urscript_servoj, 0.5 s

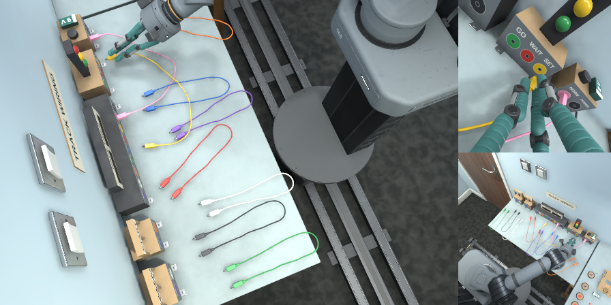R joints 75 -48 83 95 -8 -69 110, 662 -305 49, 88 -1 -47, 47 0 88, 14. Torso joints 841. Base. Camera 575 348 1078, -10 -25 -96, -93 37 0
servoj([1.3077, -0.8434, 1.4422, 1.6505, -0.1319, -1.2129, 1.9240])
rq_move(227)
set_torso([0.841])
set_base([0.000, 0.000, 0.0000])

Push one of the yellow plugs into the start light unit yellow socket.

servoj([1.2744, -0.8198, 1.4532, 1.5980, -0.1479, -1.1683, 1.9306])
rq_move(255)
set_base([0.000, 0.000, 0.0004])
